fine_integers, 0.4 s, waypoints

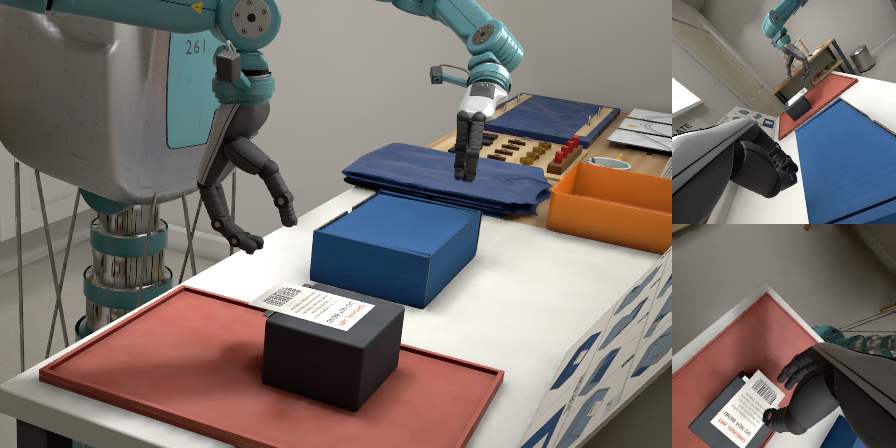R 442 -366 957, 67 0 -74, -74 -1 -67, 40, tips 15 19 124, 21 74 125, 4 74 125. L 530 71 940, 6 -25 -97, -21 94 -26, 0, tips 14 -39 123, 22 -48 125, 5 -50 125. Base. Camera 863 -1189 1281, -36 87 -32, 91 41 9
44201,-36641,95658,-18003,17850,-6873,3992,1517,1935,12431,2103,7421,12543,428,7432,12520,52984,7146,94043,-3393,30685,-4018,0,1380,-3870,12334,2158,-4775,12473,469,-4951,12461,0,0,0

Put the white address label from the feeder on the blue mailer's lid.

44758,-37052,89208,-17938,17946,-6907,4021,1528,1891,12485,2101,7441,12560,429,7474,12569,53000,7136,94052,-3392,30687,-4017,0,1391,-4221,12208,2148,-4944,12477,471,-4945,12461,4,-3,1
